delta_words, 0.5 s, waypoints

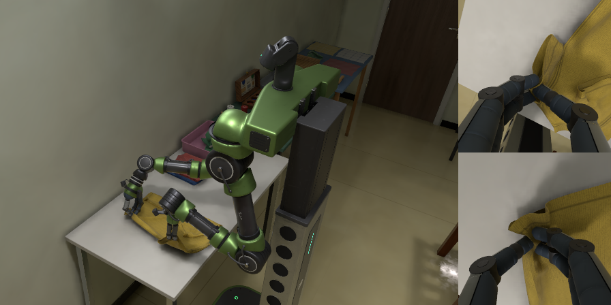R -333 1291 1413, -6 99 -11, 61 12 78, 0, tips 0 -9 145, 12 5 146, -12 7 146. L -131 1229 1220, -4 100 -7, 9 8 99, 0, tips 0 6 145, 12 -3 147, -12 -4 147. Base. Camera 1328, 4 55 83, 100 -8 0

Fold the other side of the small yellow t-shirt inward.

R right 2 up 7 away 7 tipnear 5 tipleft 3t500523487i500483491m500482491 L right 29 up 19 away 49 tipaway 0t500478487i500519490m500519490 B500500500
